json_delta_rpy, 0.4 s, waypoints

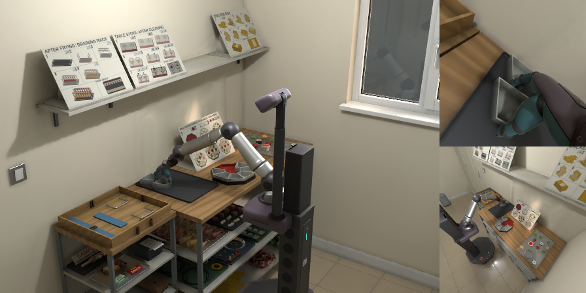R 724 119 41, 0 1 -100, 100 2 0, 88, tips 15 -5 124, 24 98 125, 6 98 125, -9 40 65, -21 39 60. Base. Camera -1193 2254 1406, 54 -76 -37, -82 -58 0

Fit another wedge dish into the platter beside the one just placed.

{"arm": {"position": {"x": 0.1, "y": 0.3, "z": -0.9}, "grip": 0.64, "thumb": {"thumb_x": 0.0, "thumb_y": 12.0, "thumb_z": 0.0}, "index": {"index_x": 0.0, "index_y": -12.0, "index_z": 0.0}, "middle": {"middle_x": 0.0, "middle_y": -12.1, "middle_z": 0.0}, "ring": {"ring_x": 0.0, "ring_y": 0.0, "ring_z": 0.1}, "little": {"little_x": 0.2, "little_y": 0.0, "little_z": 0.0}}, "base": {"forward": 0.1, "left": 0.0, "turn_left": 0.0}}
